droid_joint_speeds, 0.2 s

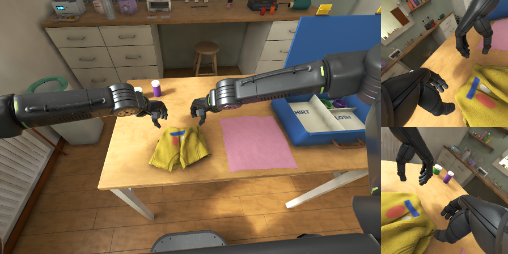R joints 106 35 -123 110 59 -38 73, 522 -62 87, -7 12 -99, 92 39 -1, 32, tips 12 17 104, 18 62 105, 3 62 106, -10 62 103, -23 64 92. L joints 89 43 -103 110 58 -49 61, 521 72 86, -7 -12 -99, -92 39 2, 32, tips 12 -17 105, 18 -62 106, 3 -62 106, -11 -62 102, -23 -64 92. Torso joints 677. Base. Camera 130 -6 540, 62 -5 -79, -8 -100 0

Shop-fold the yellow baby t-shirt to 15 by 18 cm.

[0.13, 0.26, -0.03, 0.38, -0.08, -0.10, -0.03, 0.60, 0.000, 0.000, 0.000, 0.000, 0.000, 0.000, 0.000, 0.000, 0.000, 0.000, 0.000, 0.000, 0.000, 0.000, 0.000, 0.07, 0.26, 0.00, 0.38, -0.05, -0.09, -0.06, 0.59, 0.000, 0.000, 0.000, 0.000, 0.000, 0.000, 0.000, 0.000, 0.000, 0.000, 0.000, 0.000, 0.000, 0.000, 0.000, 0.000, 0.000, 0.000, 0.00]
